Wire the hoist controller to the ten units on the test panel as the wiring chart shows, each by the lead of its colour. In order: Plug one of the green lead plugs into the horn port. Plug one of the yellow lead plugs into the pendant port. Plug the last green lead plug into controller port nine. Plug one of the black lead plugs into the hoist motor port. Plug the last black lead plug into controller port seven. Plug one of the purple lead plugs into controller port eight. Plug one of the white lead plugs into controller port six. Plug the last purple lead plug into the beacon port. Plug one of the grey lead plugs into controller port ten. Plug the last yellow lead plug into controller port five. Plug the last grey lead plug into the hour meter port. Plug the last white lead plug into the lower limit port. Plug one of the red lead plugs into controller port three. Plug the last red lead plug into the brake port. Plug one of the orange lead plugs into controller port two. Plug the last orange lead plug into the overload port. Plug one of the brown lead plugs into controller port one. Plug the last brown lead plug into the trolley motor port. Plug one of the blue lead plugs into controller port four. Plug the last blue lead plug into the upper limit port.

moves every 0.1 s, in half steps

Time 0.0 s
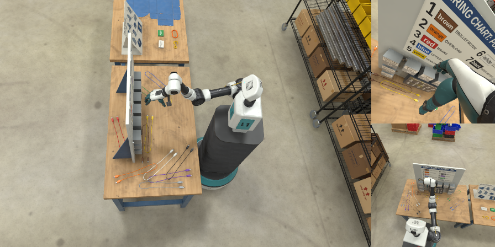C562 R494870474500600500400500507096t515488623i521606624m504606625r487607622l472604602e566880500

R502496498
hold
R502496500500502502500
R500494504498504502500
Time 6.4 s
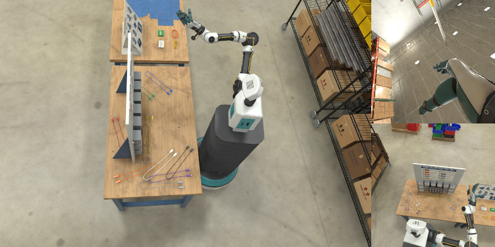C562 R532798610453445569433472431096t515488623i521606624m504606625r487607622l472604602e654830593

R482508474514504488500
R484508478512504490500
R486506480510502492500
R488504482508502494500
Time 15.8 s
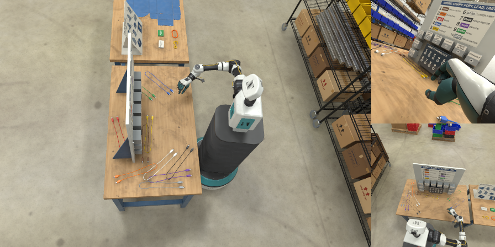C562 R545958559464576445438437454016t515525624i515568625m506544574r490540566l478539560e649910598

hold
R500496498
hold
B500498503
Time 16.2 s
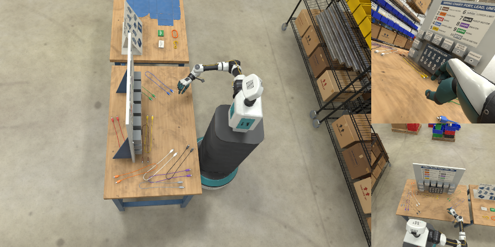C562 R545958559464576445438437454016t515525624i515568625m506544574r490540566l478539560e649910598

B499493510
B498487518
B497481526
B497475534
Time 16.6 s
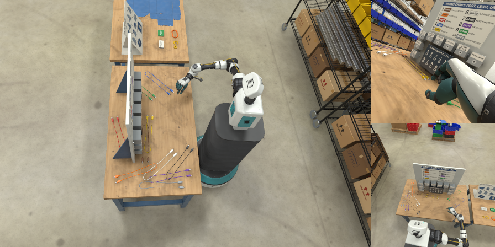C562 R542958559467576443440437450016t515525624i515568625m506544574r490540566l478539560e645910603

B496471541
B496466548
B496463553
B495459558
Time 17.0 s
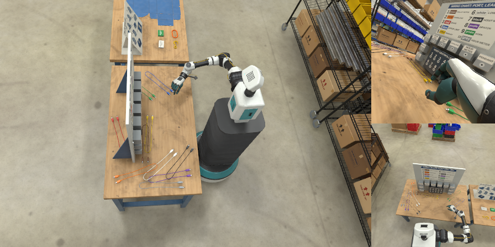C562 R533958557477576439449437442016t515525624i515568625m506544574r490540566l478539560e629910615

B495457560
B495455562
B495454564
B495454565
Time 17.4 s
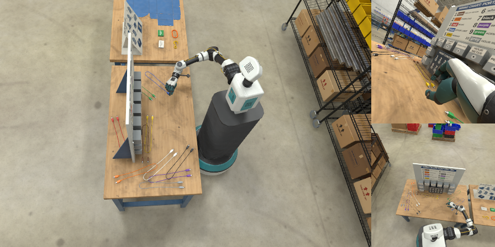C562 R523958554488576436460437433016t515525624i515568625m506544574r490540566l478539560e607910629

B495455563
B495457561
B496459557
B496463552
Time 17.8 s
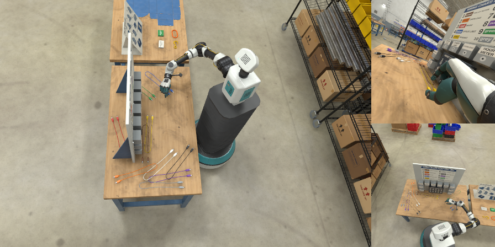C562 R514958549500576435473437427016t515525624i515568625m506544574r490540566l478539560e583910637

B496466547
B496471541
B497476534
B497481527
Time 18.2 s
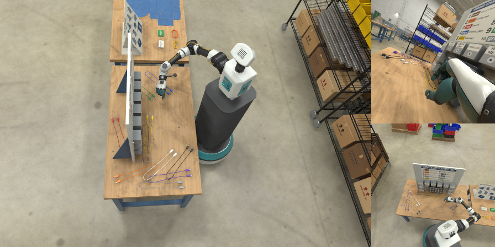C562 R508958545508576435482437425016t515525624i515568625m506544574r490540566l478539560e566910641

B498488518
B499494509
hold
hold
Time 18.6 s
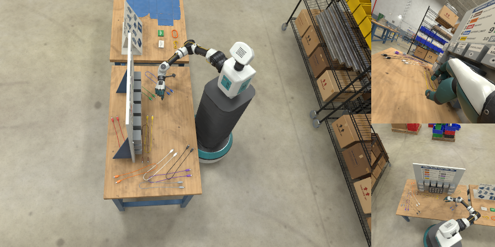C562 R507958544509576435483437424016t515525624i515568625m506544574r490540566l478539560e561910642

hold
hold
hold
R487508521505502488500
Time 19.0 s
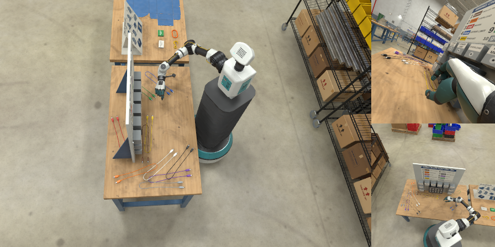C562 R507958544510576435483437424016t515525624i515568625m506544574r490540566l478539560e561910641

R473520540509502474500
R463528558514504465500
R460534568517508459500
R459536575518510457500
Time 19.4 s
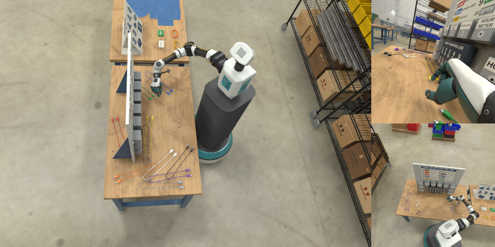C562 R500965558527577442464452420016t515525624i515568625m506544574r490540566l478539560e560913639

R459536578519512456500
R461534580522514456500
R460532574524516457500
R456526554523518461500
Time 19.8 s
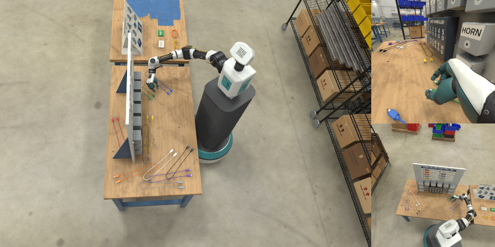C562 R491973574546573449445479419016t515525624i515568625m506544574r490540566l478539560e556917632

R450522534524520466500
R451520502522516477500
R456520481517512486500
R474528478511506493500
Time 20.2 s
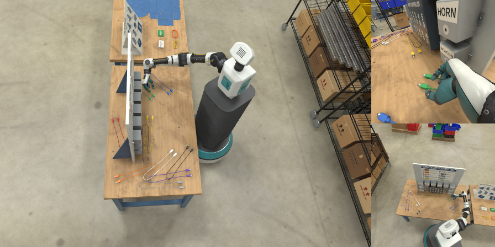C562 R482978575553571453434499425016t515525624i515568625m506544574r490540566l478539560e548921618

R493534489
R503524497
hold
hold
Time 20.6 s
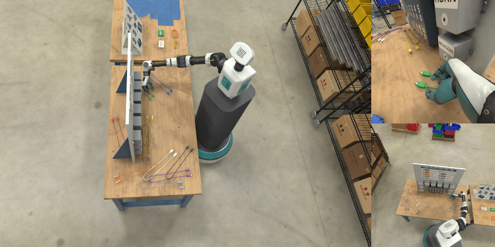C562 R481983574553572454434500425016t515525624i515568625m506544574r490540566l478539560e545922612

hold
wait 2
R506494500
hold
hold
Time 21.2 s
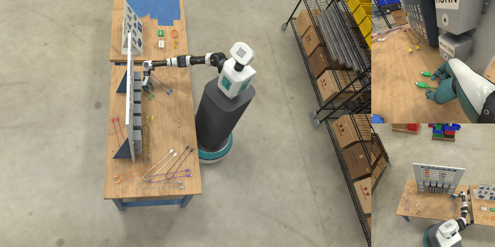C562 R481983574553572454434500425016t515525624i515568625m506544574r490540566l478539560e546922612

hold
R510498495
R518500489
R522504487
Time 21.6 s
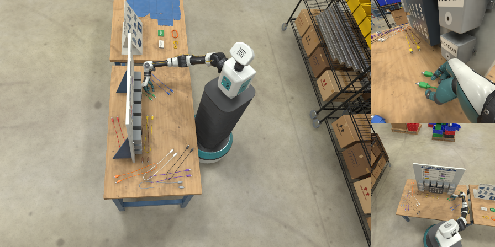C562 R483983573553572454434500425016t515525624i515568625m506544574r490540566l478539560e547923614

R521506484
R519508484
R517508486
R515508489
